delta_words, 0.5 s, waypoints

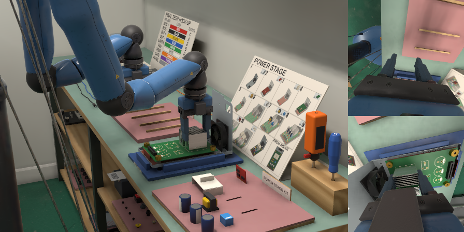R 49 614 1576, 0 100 0, -93 0 -36, 59. L -147 568 1782, 0 100 0, 93 0 36, 50. Base. Camera 704, -1 33 94, 100 3 0

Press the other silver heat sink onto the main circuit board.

R left 1 down 9 near 1 close 13 L right 0 B500500500
